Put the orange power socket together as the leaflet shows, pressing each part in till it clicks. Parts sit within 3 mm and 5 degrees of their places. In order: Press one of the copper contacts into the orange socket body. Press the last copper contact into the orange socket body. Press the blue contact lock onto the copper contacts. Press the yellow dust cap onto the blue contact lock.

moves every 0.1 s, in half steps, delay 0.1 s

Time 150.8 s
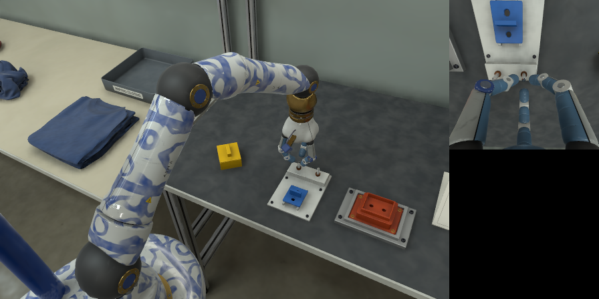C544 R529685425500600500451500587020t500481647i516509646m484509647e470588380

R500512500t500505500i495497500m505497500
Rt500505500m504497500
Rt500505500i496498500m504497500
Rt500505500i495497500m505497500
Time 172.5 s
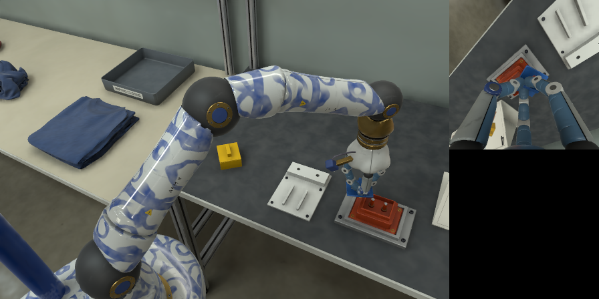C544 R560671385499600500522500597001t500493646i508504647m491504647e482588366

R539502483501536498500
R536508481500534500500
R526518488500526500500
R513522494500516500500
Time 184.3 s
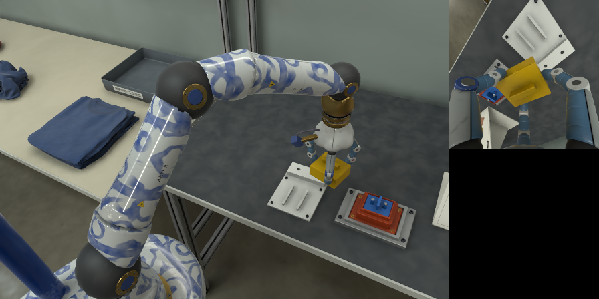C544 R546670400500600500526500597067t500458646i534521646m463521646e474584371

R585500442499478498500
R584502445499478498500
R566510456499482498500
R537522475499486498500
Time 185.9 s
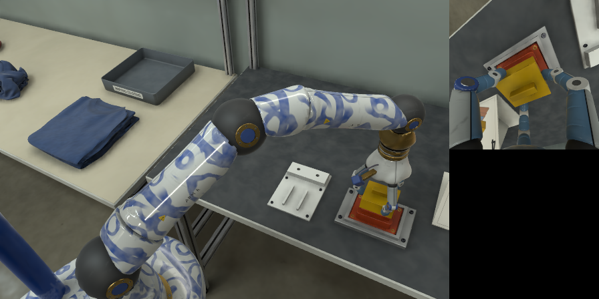C544 R570680384500600500502500600067t500458646i534521646m463521646e493599365

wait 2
Ri477485492m527480489
hold
R498500501
R500508500
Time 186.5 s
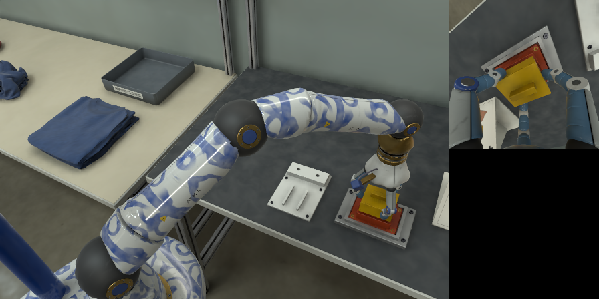C544 R570682384500600500501500600067t500458646i534520646m462521646e493600365

R500516500
R500518500
R498520501
R500520500t499523493i478486492
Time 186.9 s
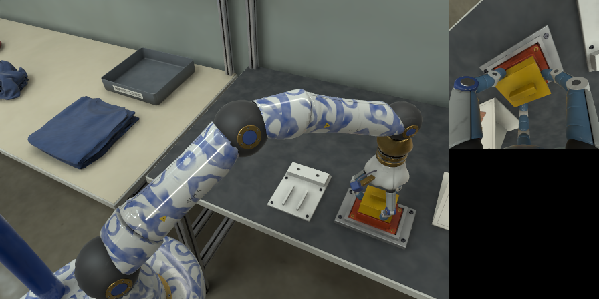C544 R570684384501600500501500600067t500457646i534520646m462521646e493600366

Rt500523494i475485491m529485490
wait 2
R500508500
R500500500
R499494498
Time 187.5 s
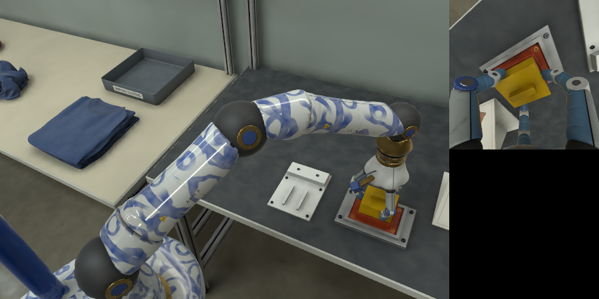C544 R570684384501600500501500600067t500458646i534520646m463521646e493600366

R499490498
R498490501
hold
hold
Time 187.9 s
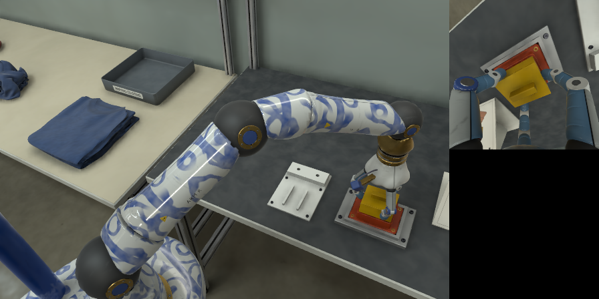C544 R570683384500600500501500600067t500458646i534520646m463522646e493600365

R500502500t500517496i480489494m521487494
R500506500t500506499i493496499m507495499
Rt500499500i501500500m499500500
Rt500499500i501501500m499501500
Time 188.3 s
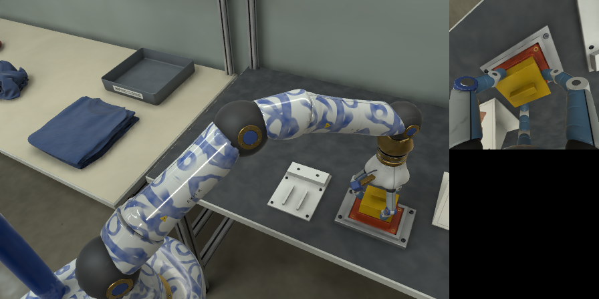C544 R570684384500600500501500600068t500457646i534520646m463522646e493600365

Rt500499500i502501500m499501500
Rt500498500i502501500m499501500
R500492500t500495500i506503500m496503500
R500482500t500490500i509505500m492504500
R499472498t500493500m494503500
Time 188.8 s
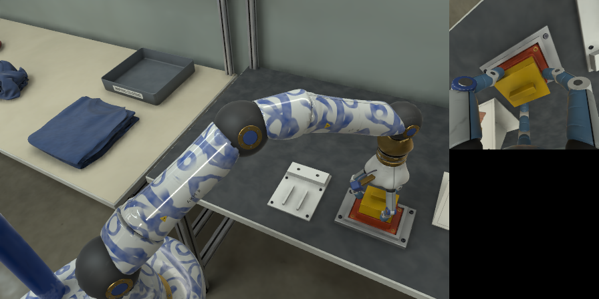C544 R570683384500600500501500600075t500453646i538522646m460524646e493600365

R499460498
R498442501
R498426501
R499420498
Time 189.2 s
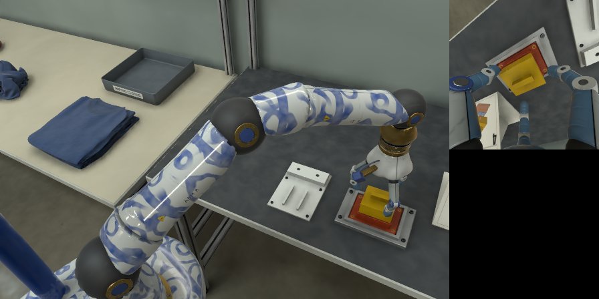C544 R570674384500600500501500600089t500447646i545526646m454526646e492597364

R499426498
R500444500
R500464500
R500484500
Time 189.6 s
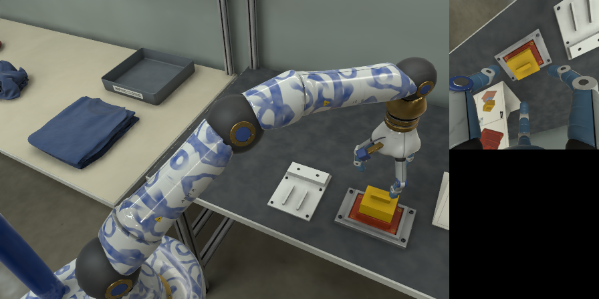C544 R570658384501600500501500600089t500447646i545526646m454527646e491594362

hold
hold
hold
hold
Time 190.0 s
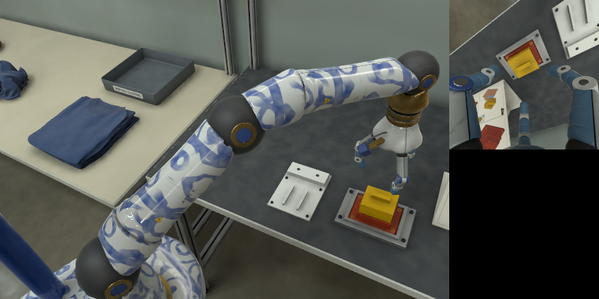C544 R570656384500600500501500600089t500447646i545526646m454527646e492595362

hold
hold
hold
hold
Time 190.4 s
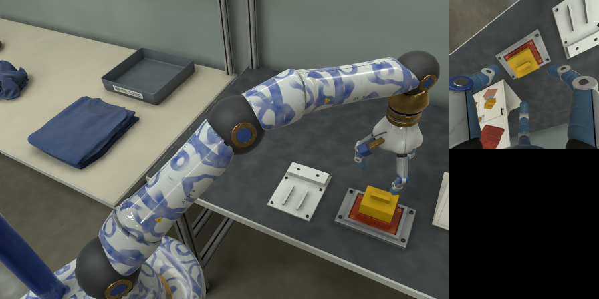C544 R570656384500600500501500600089t500447646i545526646m454527646e492595362

hold
hold
hold
hold
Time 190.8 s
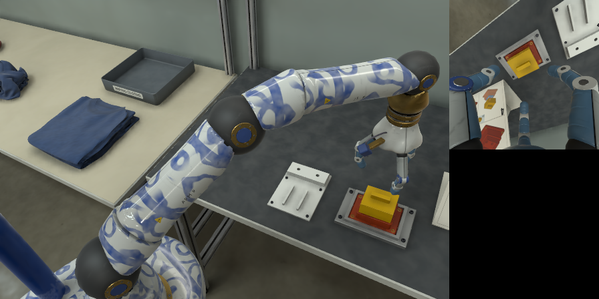C544 R570656384500600500501500600089t500447646i545526646m454527646e492595362

done
